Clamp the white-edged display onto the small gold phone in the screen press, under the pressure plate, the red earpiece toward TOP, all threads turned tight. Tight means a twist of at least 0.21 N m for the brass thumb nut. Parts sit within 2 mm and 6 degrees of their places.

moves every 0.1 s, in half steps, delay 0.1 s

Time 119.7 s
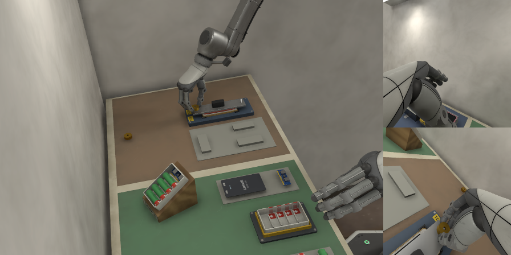C535 R482720590501600500415500448018t515531634i526566636m507564635r489546560e561611631 L548647401420559513543540581104t509510633i525388635m507387635r489387631e674676405

Rt504531488
Rt504531488
Rt503524492i498489496m499491496
Rt501508498i499496499m500497499
Rt500499500i500501500m500501500
hold
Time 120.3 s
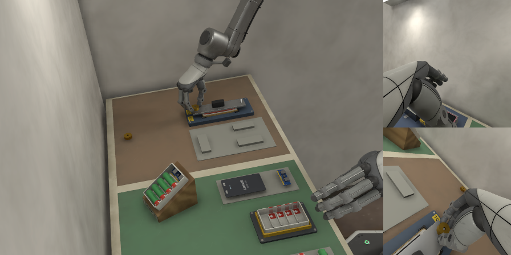C535 R482720590501600500414501449019t515530635i526566636m507564635r489546560e561611631 L548647401420559513543540581104t509510633i525388635m507387635r489387631e673676405

Ri500501500m500501500
R505496499t500501500i500501500m500501500
Rt500499500i500503500m500503500
Rt499496499i500507500m500509500r500499503
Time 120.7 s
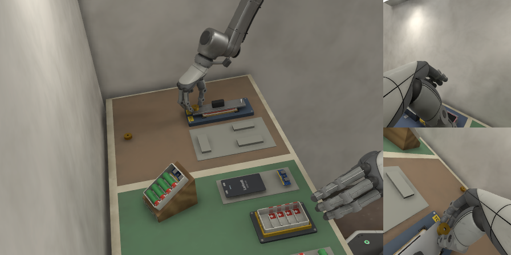C535 R482720590501600500414501449023t515528635i526568636m507566635r489546560e561611631 L548647401420559513543540581104t509510633i525388635m507387635r489387631e673676405

Rt499492499i500509500m500514500r500498506
Rt499495499i500508500m500511500r500498508
Rt500498500m499504500r500498507
Rt500501500r500499505
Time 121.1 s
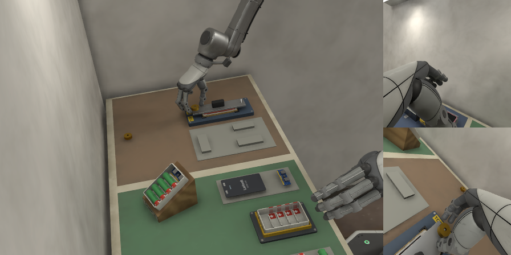C535 R482720590501600500414501449040t514522634i526577636m507579635r489544567e561611631 L548647400420559513543540581104t509510633i525388635m507387635r489387631e673676405

hold
Rr500500502
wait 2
R501482498
R499464497501502503500
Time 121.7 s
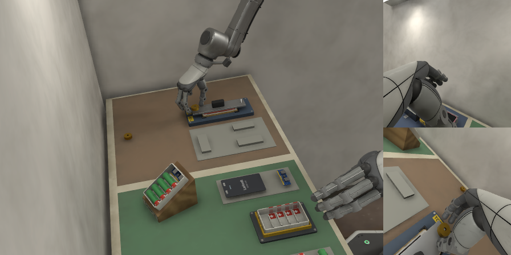C535 R482720590501600500414501449039t514523634i526578636m506578635r489543571e561611631 L548647401420559513543540581104t509510633i525388635m507387635r489387631e673676405

R492448493500508504500
R481440489500516507500t500499501i500501500m500502501
R461448479501530514500
R443464470500542519500t500499500e489522491
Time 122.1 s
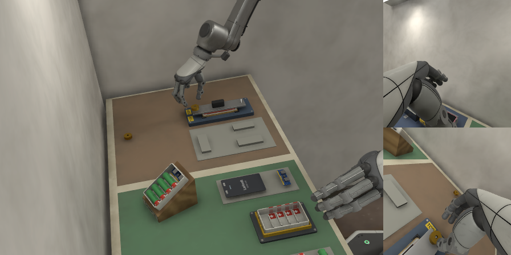C535 R479710588498600500411498455040t514523634i526578636m506578635r489543571e561604632 L548647401420559513543540581104t509510633i525388635m507387635r489387631e673676405

R433478464498548522500e483552482
R429486462496550526500
R429492462493552526500
R430494460492552525500
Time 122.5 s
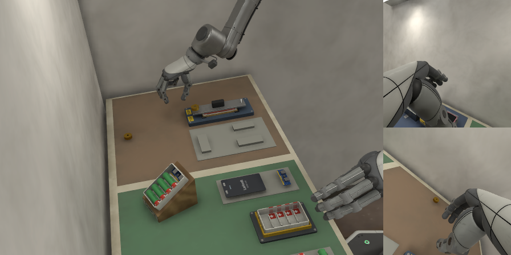C535 R465705582483599502402483487042t514522634i526579636m506580636r489543571e559613629 L548647400420559513543540581104t509510633i525388635m507387635r489387631e673677405

R429498459489550526500e480620436
R429502459488550528500e478620421
R429508459485550528500e474618405
R430514460483548527500e471608394
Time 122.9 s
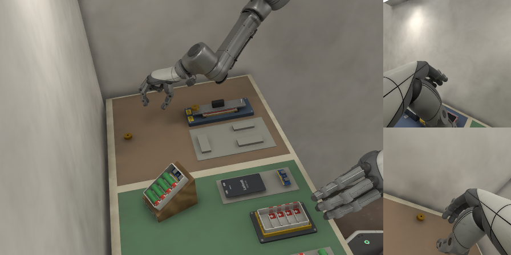C535 R448704574466594503409467525042t514522634i526579636m506580636r489543571e555637617 L548647401420559513543540581104t509510633i525388635m507387635r489387631e673676405

R437524464484542526500e470592391
R449534469488534521500e472572396
R471542478492520514500e481550423
R491540488496510507500e491530453
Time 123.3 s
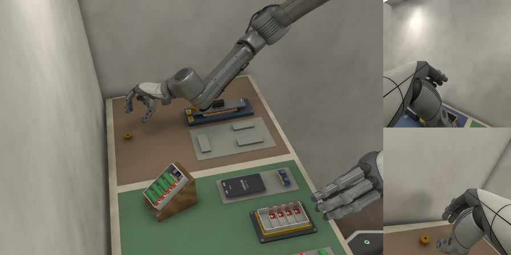C535 R434709567452588506428458555042t514522634i526579636m506580636r489543571e550656597 L548647400420559513543540581104t509510633i525388635m507387635r489387631e673676405

R500526496
hold
hold
hold
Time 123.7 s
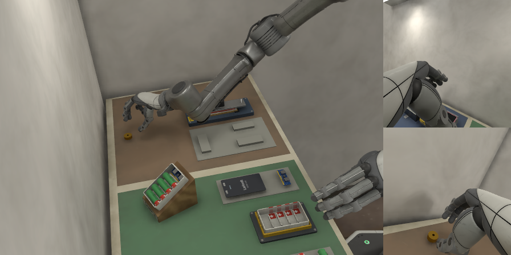C535 R432715566450587506432457559042t514522634i526579636m506580636r489543571e549660591 L548647401420559513543540581104t509510633i525388635m507387635r489387631e673677405

R497498501500500493500
R492502502498500485500
R485504502497500475500
R480508502496500467500
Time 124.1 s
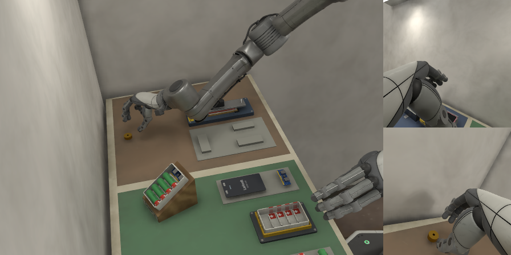C535 R431716566455589506429461559042t514522634i526579636m506580636r489543571e547659590 L548647401420559513543540581104t509510633i525388635m507387635r489387631e673677405

R476510502497500463500
R476512502497500463500
R477516503496500465500
R482520503496500467500
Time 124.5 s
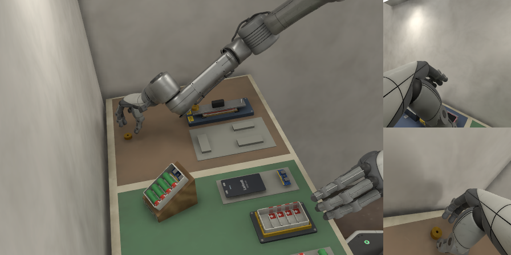C535 R427720566479598503422482560042t514522634i526579636m506580636r489543571e538654584 L548647401420559513543540581104t509510633i525388635m507387635r489387631e673677405

R487522502497500475500
R493524500499500483500
R497520501501500491500
R502514501
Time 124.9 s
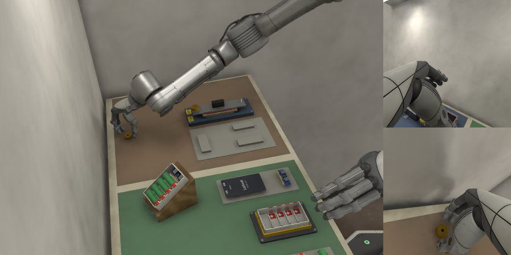C535 R424726567499600500420499560042t514522634i526579636m506580636r489543571e529651573 L548647401420559513543540581104t509510633i525388635m507387635r489387631e673677405

hold
R504500500
hold
hold
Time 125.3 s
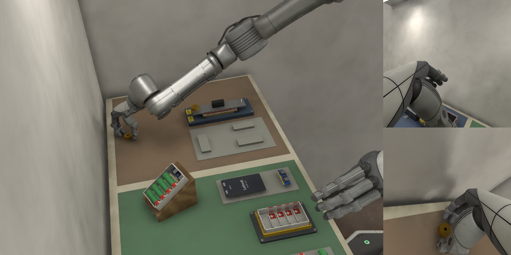C535 R424728567500600500420500560042t514522634i526579636m506580636r489543571e528651570 L548647401420559513543540581104t509510633i525388635m507387635r489387631e673677405

Rt500502500i500497500m500497500
Rt501505500i500494500m500494500
hold
Rt501504500i500494500m500494499
Rt501504500i500494499m500494499
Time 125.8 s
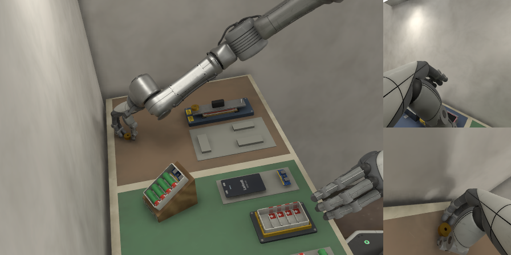C535 R424728567500600501420500560032t515526634i526574636m506574636r489543571e528651569 L548647401420559513543540581104t509510633i525388635m507387635r489387631e673677405

Ri500494500m500494500
Rt501504500i500495500m500495500
Rt501504500i500496500m500495500
Rt500499500i500499500m500495500
Rt500503499i499498499m500499499
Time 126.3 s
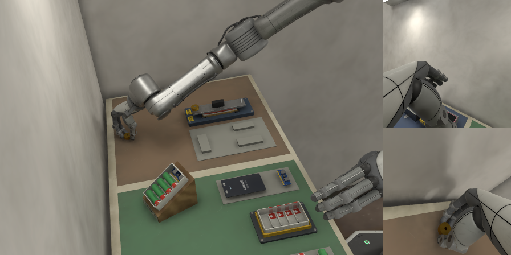C535 R424728567500600501420500560022t515529634i526567636m506567636r489543571e528651570 L548647401420559513543540581104t509510633i525388635m507387635r489387631e673677405

Rt501510497i499495498m500497498r500501498
Rt502517496i499492498m500495497r500500497
R503494499t501513497i499494498m500496498r500500497
R503484499t501512497i499493498m500495498r500500497
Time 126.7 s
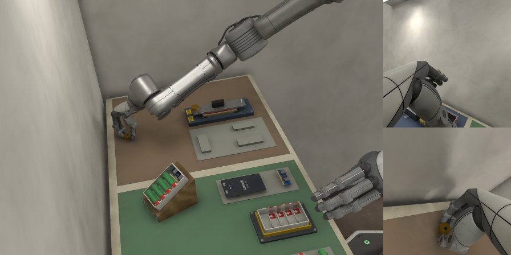C535 R424728567500600501420500560020t515530634i526567635m507566635r489544570e528651570 L548647401420559513543540581104t509510633i525388635m507387635r489387631e673677405

R504470500t501511497r500500497
R507454500500498500500t501512497r500500497
R509444501499494502500t501512497r500500497
R517438506501484503500t501513497i498492498m500494498r500501497e515478565
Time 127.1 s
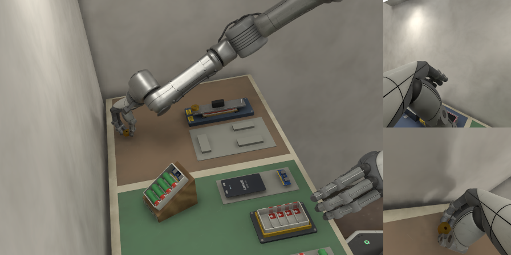C535 R424723567500600501420500559019t515531634i526567635m507566635r489544566e529650574 L548647401420559513543540581104t509510633i525388635m507387635r489387631e673677405

R528440508501472505500t501515496i498491497m500493497r500501497e526474584
R540448510504460509500t501516496r500501497e542474598
R548458513506450513500t501516495e553472602
R554470514510446515500t501516495r500501498e556470597
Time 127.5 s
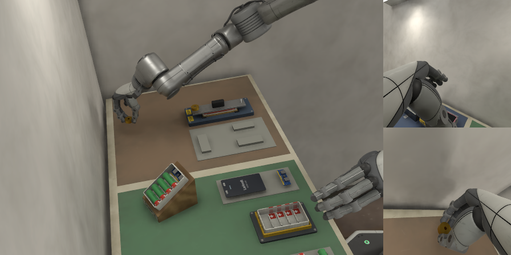C535 R429711568495600502410494543019t515531634i526566635m507566635r489545562e535645592 L548647401420559513543540581104t509510633i525388635m507387635r489387631e674676405

R557478514511444516500t501516495r500502499e557466588
R558484512513442517500t501516496e556464578
R556486513514442515500t501516496e553464567
R557490514518444513500t501516496e549466558
